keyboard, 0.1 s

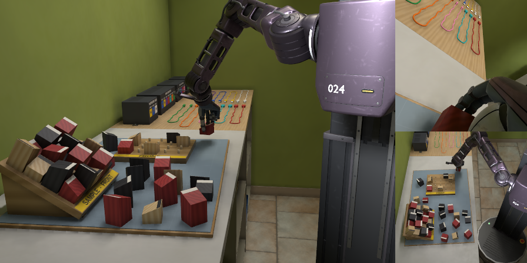R 25 328 1307, 0 100 0, 42 0 91, 34, tips 13 16 105, 20 63 105, 5 63 105, -8 34 53, -17 33 48. Base. Camera 393, -1 25 97, 100 2 0

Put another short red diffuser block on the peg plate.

> a17 r7 s3 q9 x15 ring 0 0 -1 little 0 0 -1
